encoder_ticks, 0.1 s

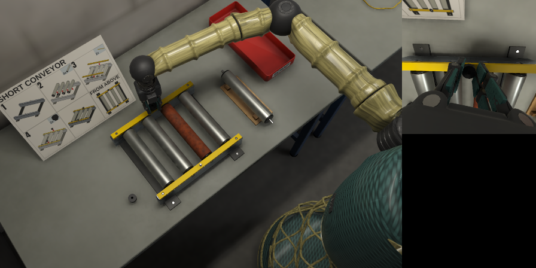R joints 94 36 82 82 94 85 92, 874 -181 108, 0 1 -100, -72 -69 0, 27. Torso joints 630. Base. Camera 457 398 1371, 15 -38 -91, -94 -35 -1
3113,2455,2983,2976,3118,3012,3093,27,630,0,0,2048

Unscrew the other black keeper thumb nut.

3114,2458,2982,2980,3116,3005,2805,0,630,0,0,2048
